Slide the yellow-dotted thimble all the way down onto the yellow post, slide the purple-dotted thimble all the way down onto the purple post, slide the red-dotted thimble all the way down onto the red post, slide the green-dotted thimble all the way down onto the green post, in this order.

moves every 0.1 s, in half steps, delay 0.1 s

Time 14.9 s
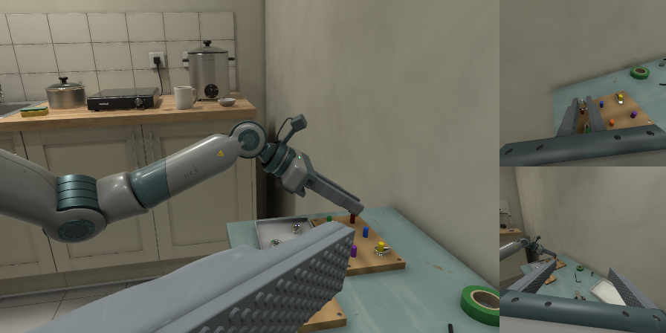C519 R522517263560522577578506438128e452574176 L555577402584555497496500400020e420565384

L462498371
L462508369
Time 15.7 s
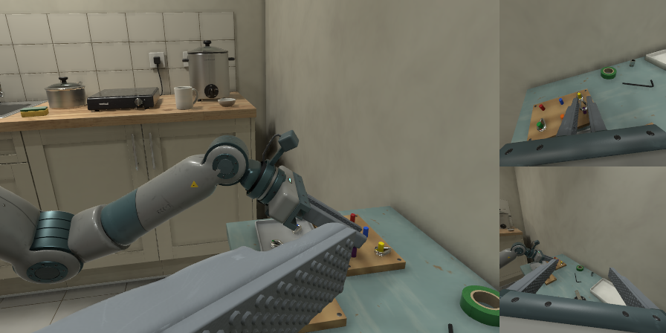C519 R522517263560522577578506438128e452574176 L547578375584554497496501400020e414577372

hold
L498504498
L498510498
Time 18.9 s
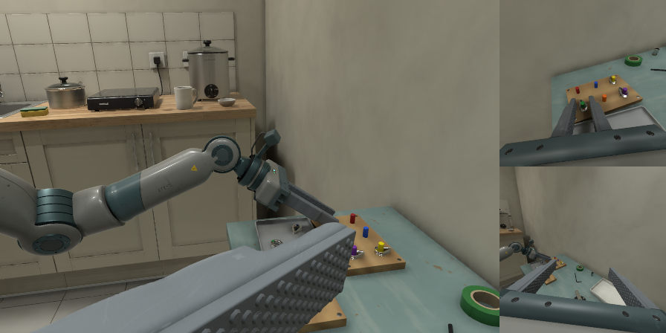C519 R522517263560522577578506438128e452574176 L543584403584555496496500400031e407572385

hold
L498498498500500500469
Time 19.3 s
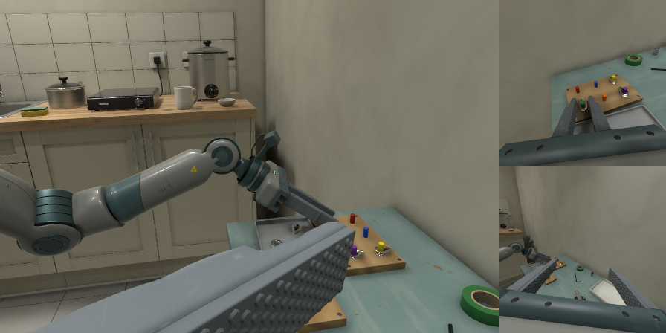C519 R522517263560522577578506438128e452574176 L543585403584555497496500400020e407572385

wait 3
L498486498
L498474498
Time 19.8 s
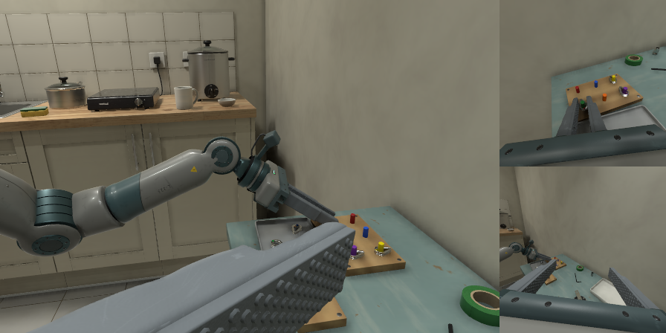C519 R522517263560522577578506438128e452574176 L543585403584555497496500400020e407572385

L500460498
L502452498
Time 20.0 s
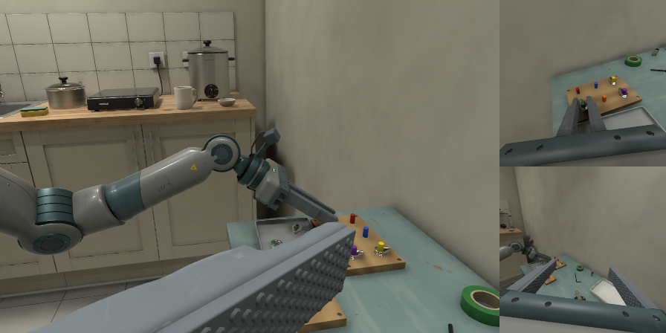C519 R522517263560522577578506438128e452574176 L543583403584555496496500400020e407572385

L512456500
L528466504
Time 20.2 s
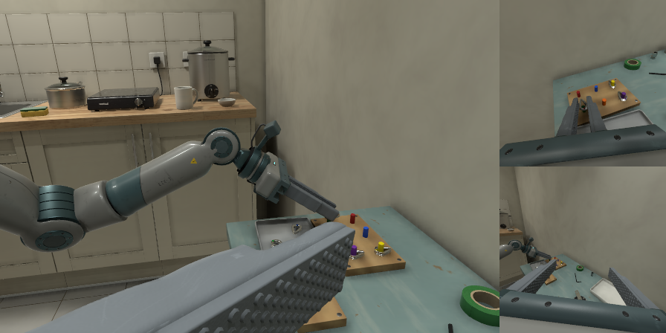C519 R522517263560522577578506438128e452574176 L543580403584555496496500400020e408571386

L552482509
L568498511
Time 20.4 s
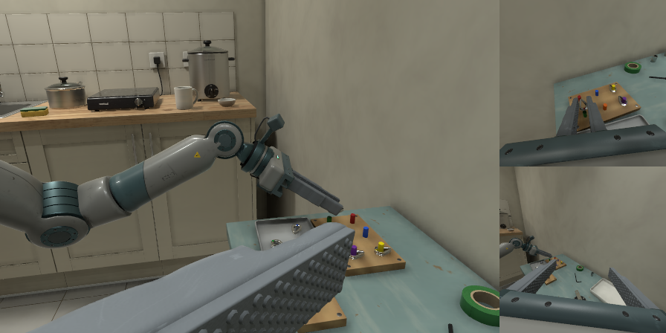C519 R522517263560522577578506438128e452574176 L545577403584555496496500400020e410569386

L562508509
L540510507
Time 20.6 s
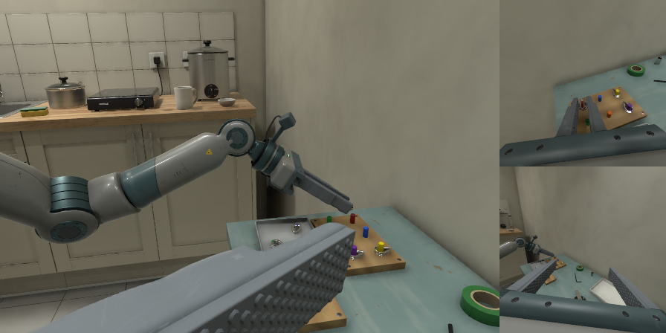C519 R522517263560522577578506438128e452574176 L550577404584555496495500400020e415567386

L518508504
hold
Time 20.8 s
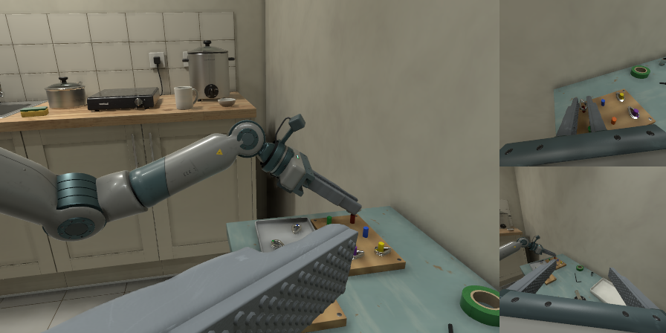C519 R522517263560522577578506438128e452574176 L554578405584555496495500400020e419565385

hold
hold
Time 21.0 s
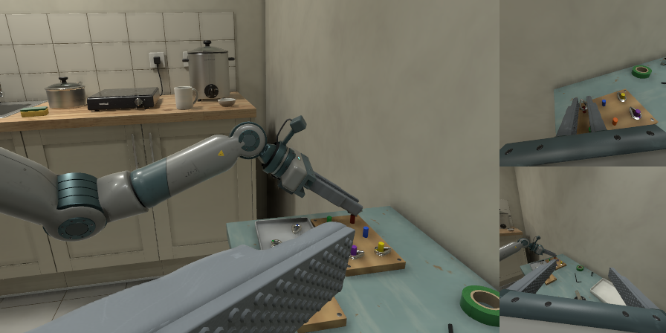C519 R522517263560522577578506438128e452574176 L555579405584555496496500400020e420564385

hold
L498502498
L498508498
L498516498
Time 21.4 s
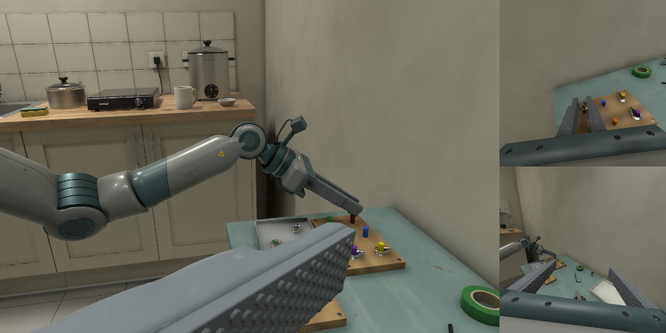C519 R522517263560522577578506438128e452574176 L555579405584555496496500400020e420564385

L498518498e504508488
L498522500
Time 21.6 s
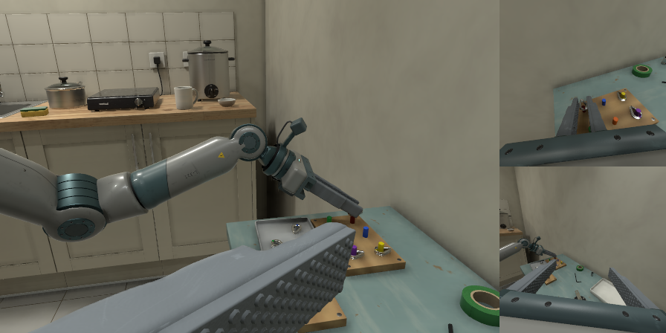C519 R522517263560522577578506438128e452574176 L555580405584555496496500400020e420565384

L498522498
L498518498
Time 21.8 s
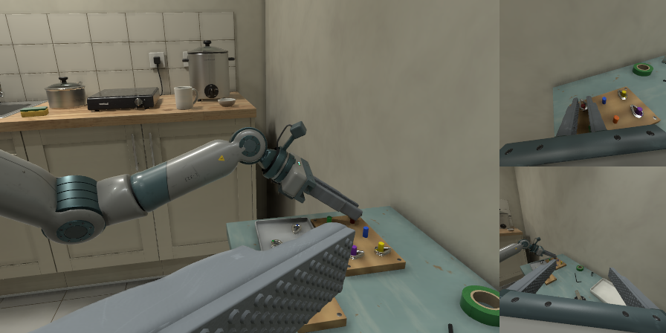C519 R522517263560522577578506438128e452574176 L555582405584555496496500400020e420566384

L498512498
hold
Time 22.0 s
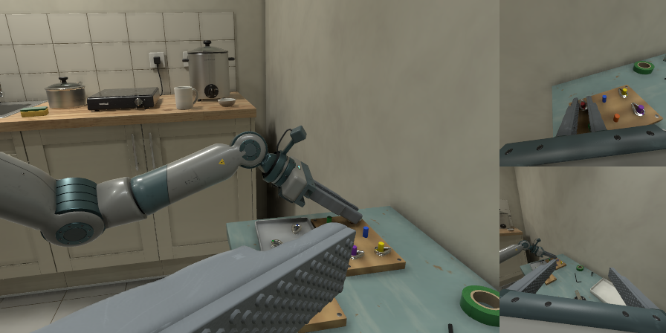C519 R522517263560522577578506438128e452574176 L555584405584555496496500400020e419566383

hold
L498500498
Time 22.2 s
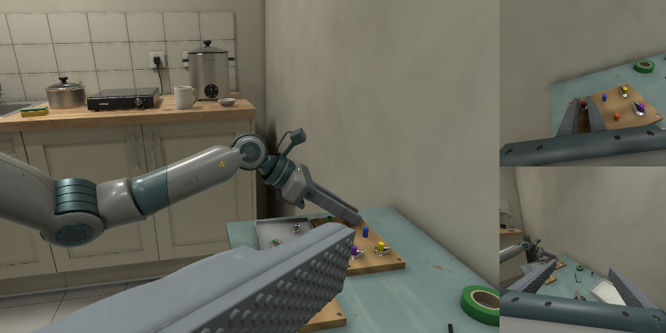C519 R522517263560522577578506438128e452574176 L555585405584555497496500400020e419566383

hold
hold
L498494498500500500511
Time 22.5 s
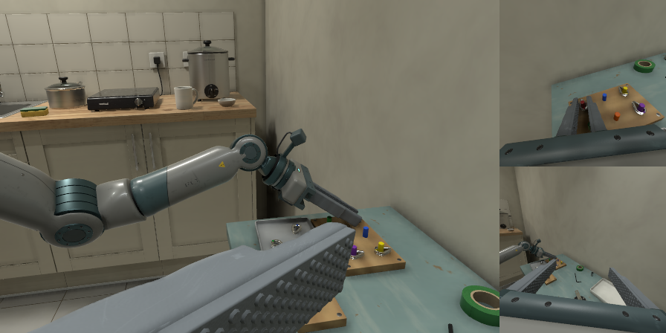C519 R522517263560522577578506438128e452574176 L555585405584555497496500400020e419567383

L498490498
L498472498
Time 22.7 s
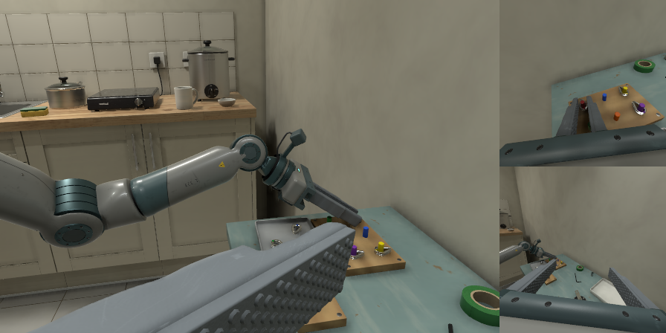C519 R522517263560522577578506438128e452574176 L555585405584555496496500400031e419567383

L494454498
L476450490500506500500
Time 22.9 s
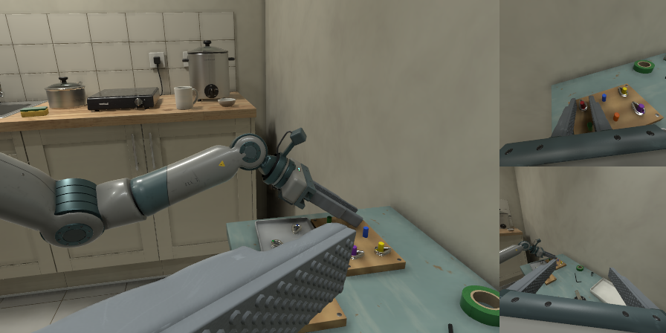C519 R522517263560522577578506438128e452574176 L555584405584555496496500400031e419566383

L454454481500514500500
L424468469500524500500
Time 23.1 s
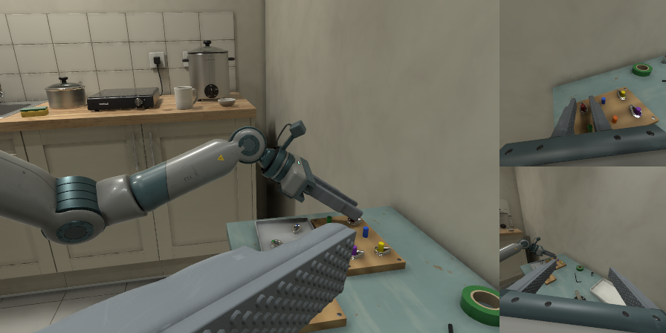C519 R522517263560522577578506438128e452574176 L555580405584555496495500400031e419566384

L403476460500528500500e427512537
L391484456500532500500e415514537
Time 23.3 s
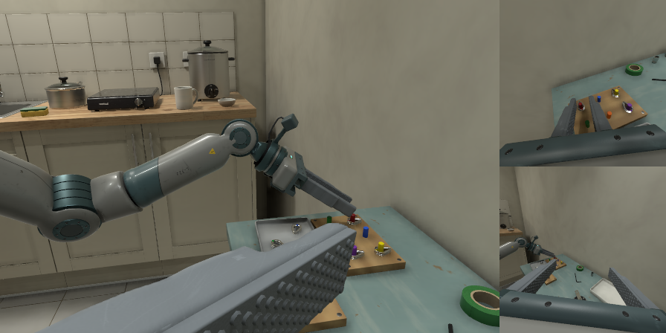C519 R522517263560522577578506438128e452574176 L551578403583555493492500400031e415566387

L385488452500534502500e413512535
L383494450500534502500
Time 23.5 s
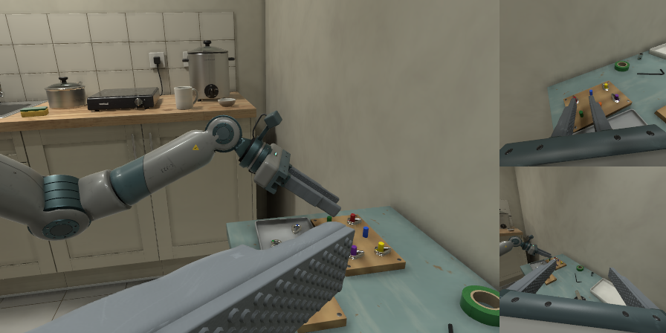C519 R522517263560522577578506438128e452574176 L541576399582555485482500402031e407567390

L383498450500534502500
L391506454500532502500
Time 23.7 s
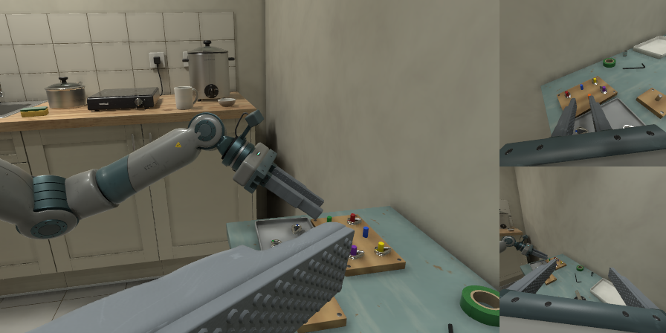C519 R522517263560522577578506438128e452574176 L532575396580555478473500404031e400568393

L405510459500530502500
L434512471498522500500
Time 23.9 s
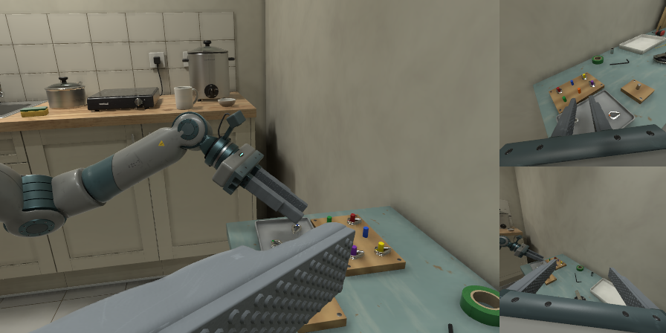C519 R522517263560522577578506438128e452574176 L523576392578556471465501406031e392569396

L462510483498514500500
L482508490
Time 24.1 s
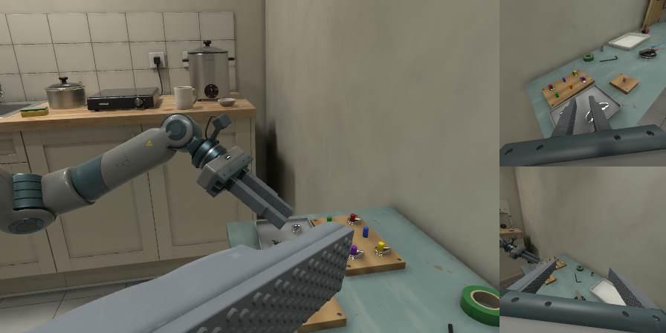C519 R522517263560522577578506438128e452574176 L516577389575556466458501409031e387569398

hold
hold
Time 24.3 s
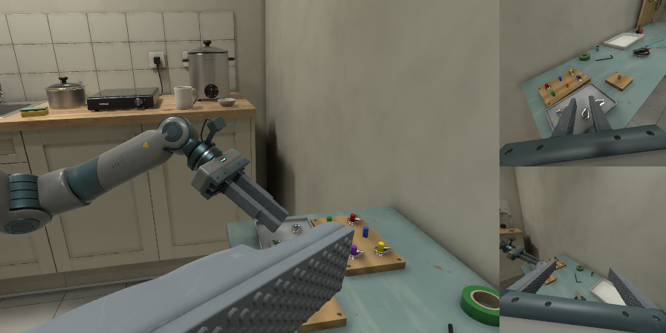C519 R522517263560522577578506438128e452574176 L514578388575556464456500410031e385569398

hold
L498516500
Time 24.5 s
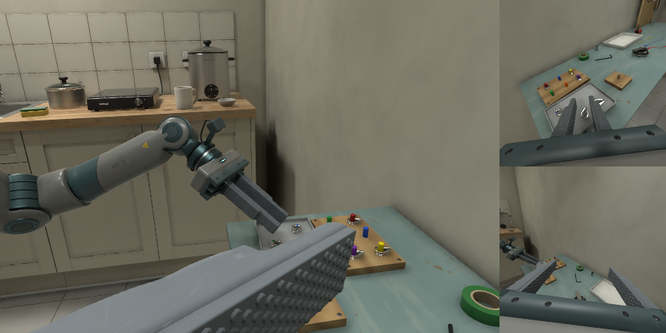C519 R522517263560522577578506438128e452574176 L514578388574556463456500410031e385569398

L500534500e500516484
L500548498e500520478
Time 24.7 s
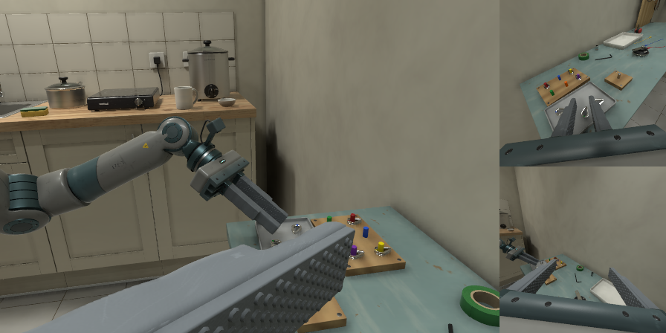C519 R522517263560522577578506438128e452574176 L514579388574556463456500410031e385569398

L500546498
L498536498
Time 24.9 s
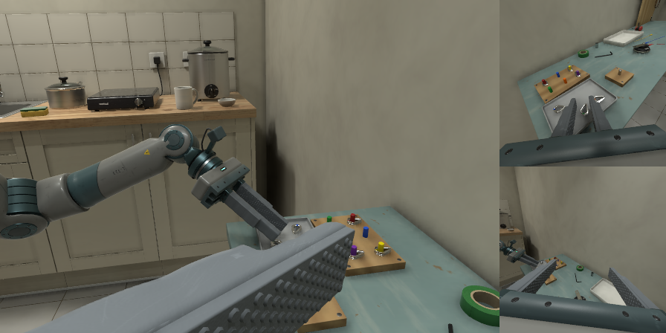C519 R522517263560522577578506438128e452574176 L514583388574556463456500410031e385570396

L498524498
hold
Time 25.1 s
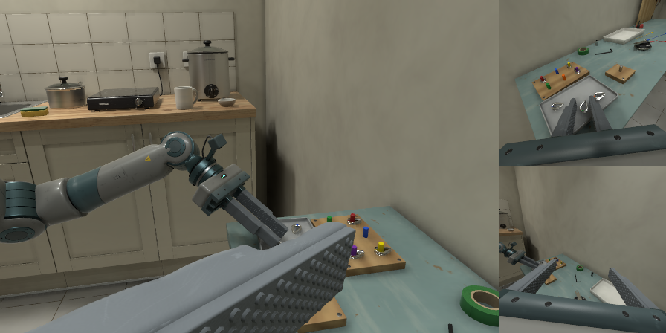C519 R522517263560522577578506438128e452574176 L514587388574556463456500410031e384572395

hold
hold
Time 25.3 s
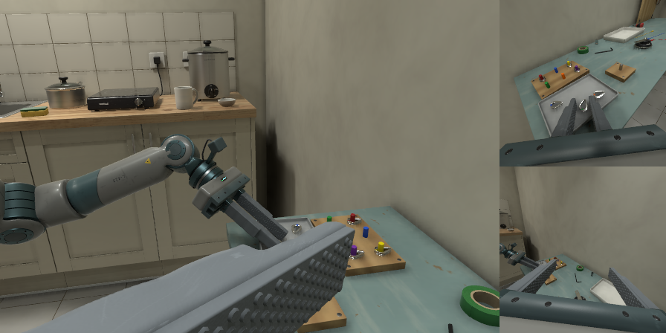C519 R522517263560522577578506438128e452574176 L514588388574556463456500410031e384572394

hold
L498498500500500500469
hold
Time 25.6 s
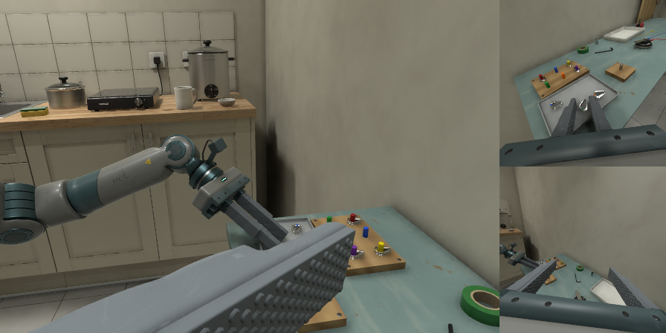C519 R522517263560522577578506438128e452574176 L514588388574556463456500410031e384572394

hold
L498496498
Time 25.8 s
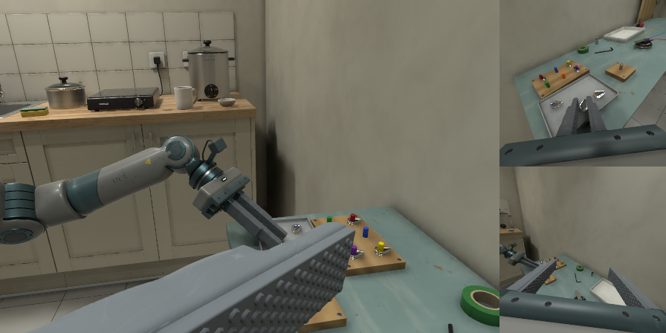C519 R522517263560522577578506438128e452574176 L514588388574556463456500410020e384572394

hold
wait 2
L498484498
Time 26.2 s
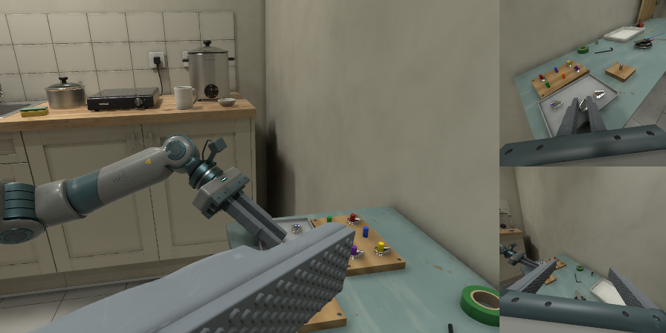C519 R522517263560522577578506438128e452574176 L514588388574556463456500410020e384572394

L498468498
L498446498
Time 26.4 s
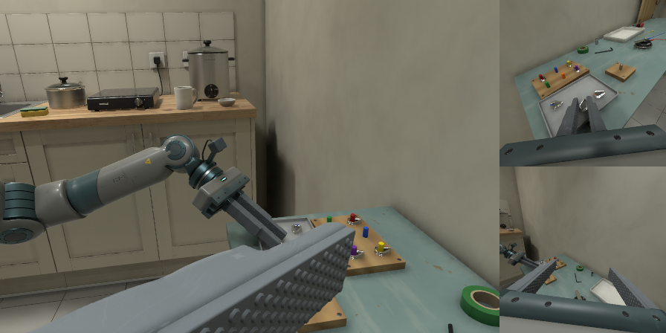C519 R522517263560522577578506438128e452574176 L514588388574556463456500410020e384572394

L502436500
L518438508
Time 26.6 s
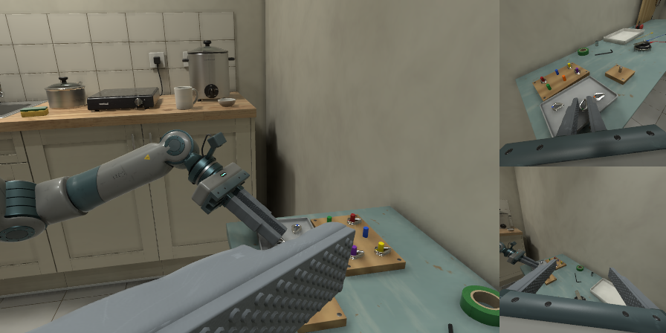C519 R522517263560522577578506438128e452574176 L514585388574556463456500410020e384571396

L542452519500498500500
L575468535500494500500e584476499
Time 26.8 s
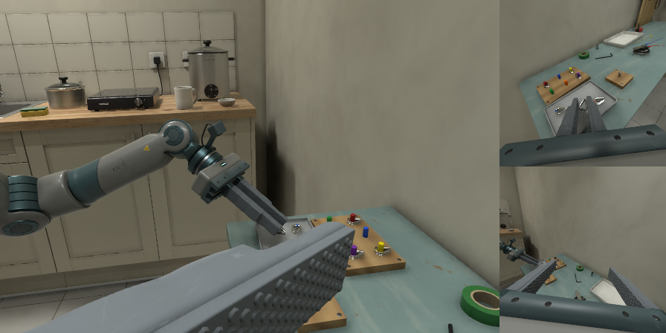C519 R522517263560522577578506438128e452574176 L514580389574556463456500410020e386569397

L603484548502492500500e606472490
L619498558502490500500e620468482
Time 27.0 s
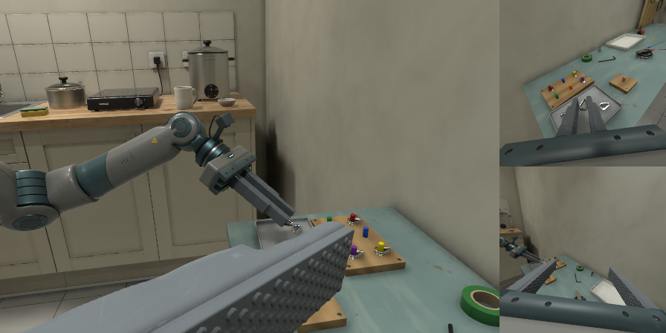C519 R522517263560522577578506438128e452574176 L520576391574556464456499410020e391567398

L621508558502490500500e620462478
L595514547
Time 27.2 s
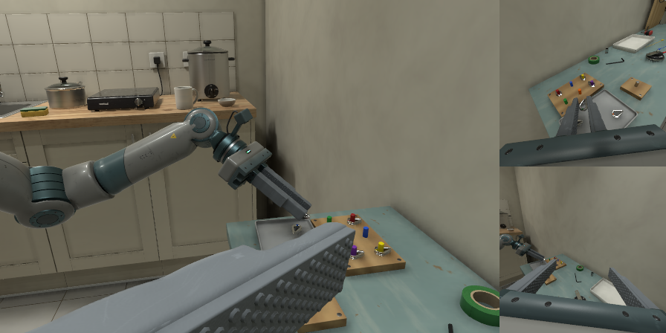C519 R522517263560522577578506438128e452574176 L529576396575556465458499409020e401564397

L560516529502494498500
L528512514
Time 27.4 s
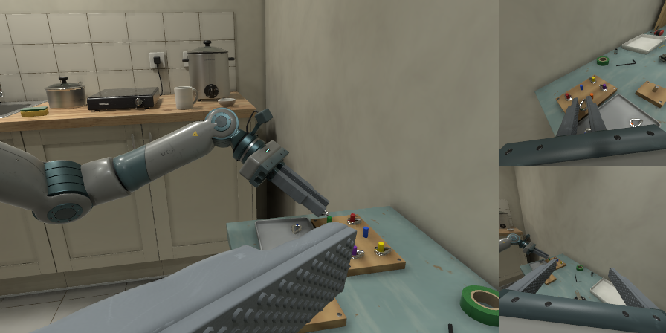C519 R522517263560522577578506438128e452574177 L539577400576556466460499408020e410561395

L510506504
hold
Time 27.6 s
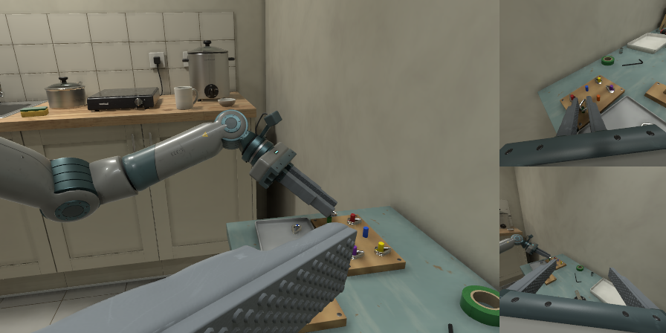C519 R522517263560522577578506438128e452574176 L542578402576556468461500408020e413560394

hold
hold
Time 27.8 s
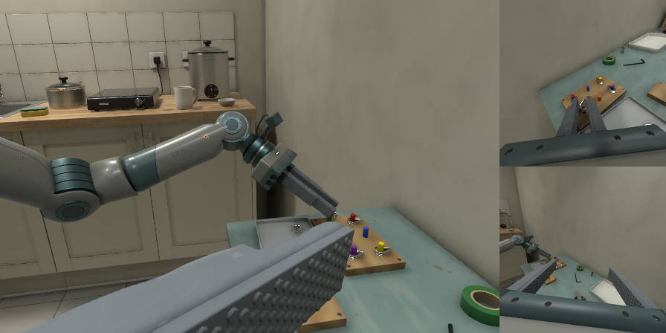C519 R522517263560522577578506438128e452574176 L542579402577556468462500408020e413560394

hold
L498504498
L498508498
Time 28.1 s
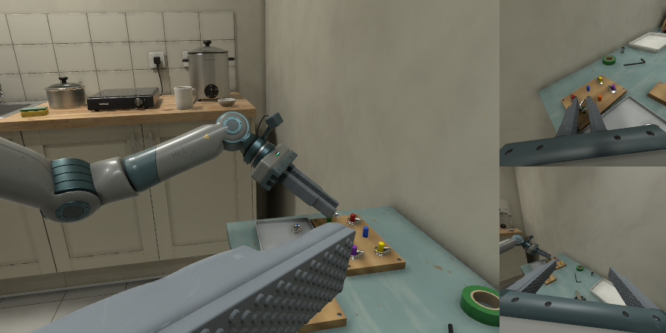C519 R522517263560522577578506438128e452574176 L543579402577556468462500408020e413560394

L498516498
L498518500
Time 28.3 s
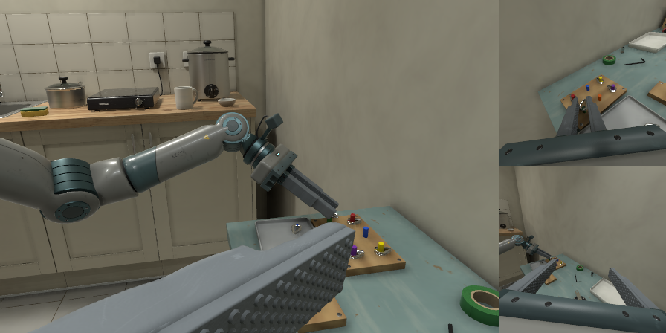C519 R522517263560522577578506438128e452574176 L543580402577556468462500408020e413561394

L498520500
L498524498
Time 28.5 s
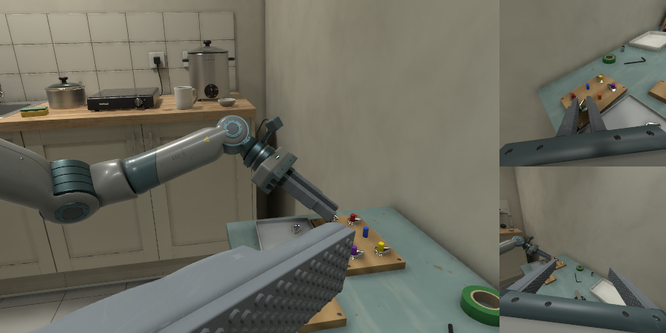C519 R522517263560522577578506438128e452574176 L543581402577555468462500408020e413561394

L498520498500500502500
L498514498
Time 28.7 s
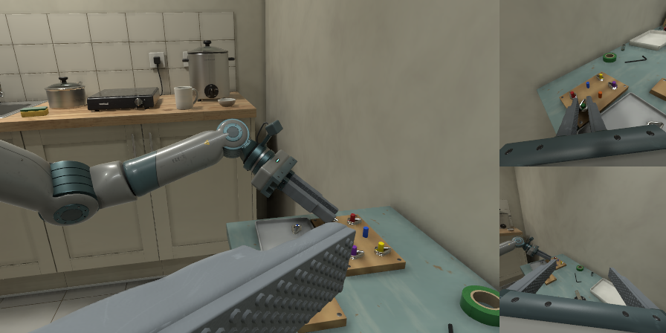C519 R522517263560522577578506438128e452574176 L543583402577555468462500408020e413562393

hold
hold
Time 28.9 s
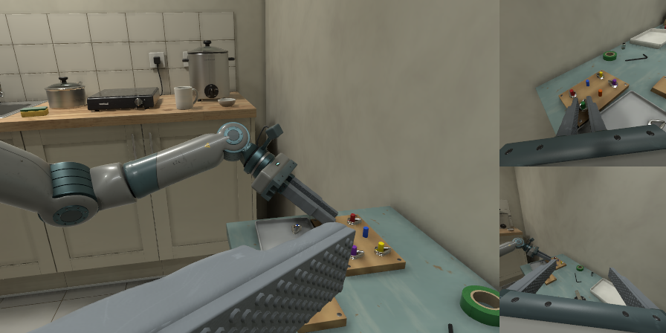C519 R522517263560522577578506438128e452574176 L543585402577556468462500408020e413562393

hold
hold
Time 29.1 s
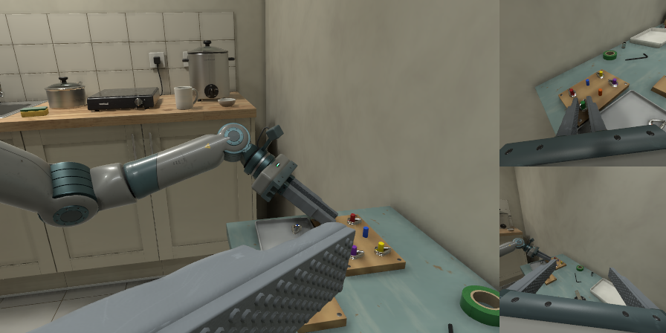C519 R522517263560522577578506438128e452574176 L543585402577556468462500408020e413562393

L498494498500500500516
L498488498
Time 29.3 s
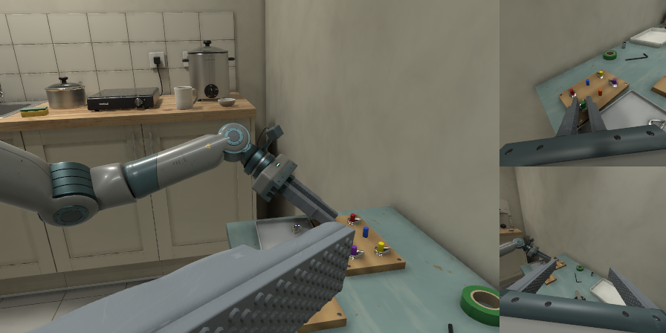C519 R522517263560522577578506438128e452574176 L543585402577556468462500408022e413562393

L498472498
L496452498
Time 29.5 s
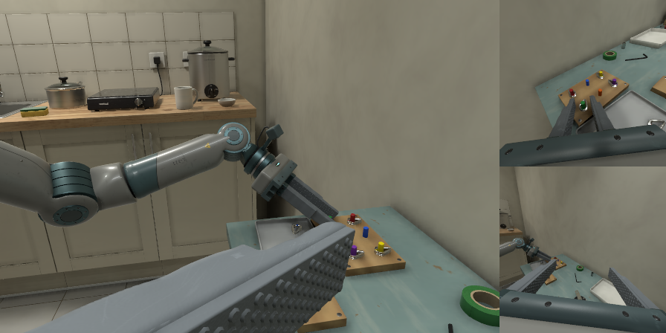C519 R522517263560522577578506438128e452574176 L543585402577556468462500408036e413562393

L490434502
L480424506e494482520
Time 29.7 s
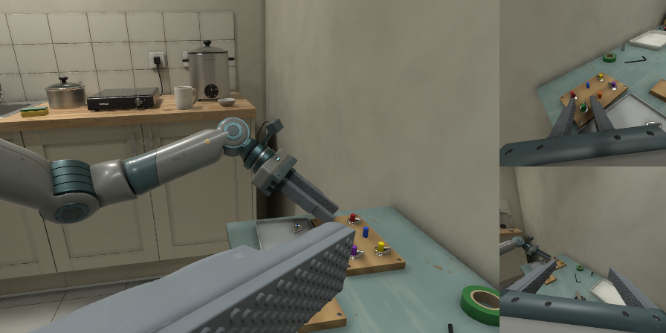C519 R522517263560522577578506438128e452574176 L543582402577556468462500408036e413561394

L462418513e482482526
L446418519e468484530
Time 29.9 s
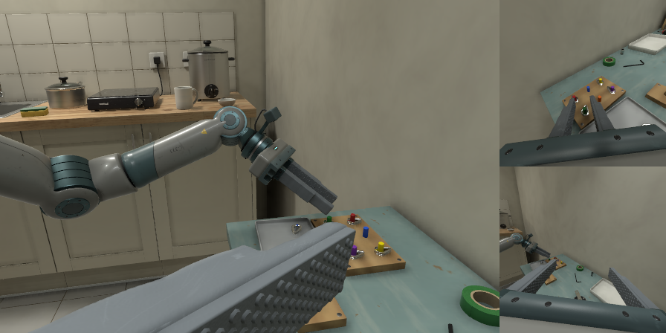C519 R522517263560522577578506438128e452574176 L541575403577556469462500407036e412559396

L432420525
L428426527
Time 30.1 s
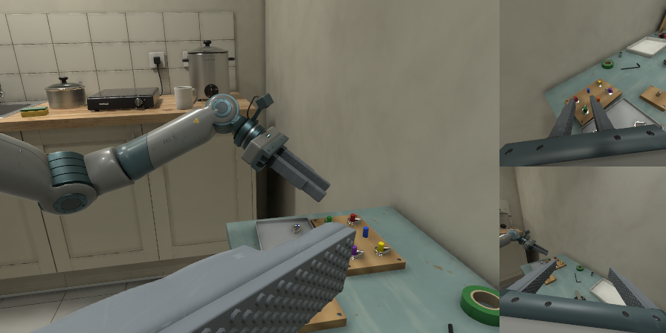C519 R522517263560522577578506438128e452574176 L537568405577556469462500407036e410558398

L432440525
L446454519
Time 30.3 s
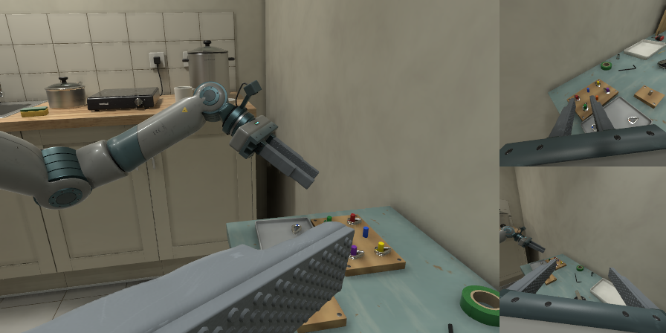C519 R522517263560522577578506438128e452574176 L531562407577556469462500407036e405557402

L466470511
L482484502
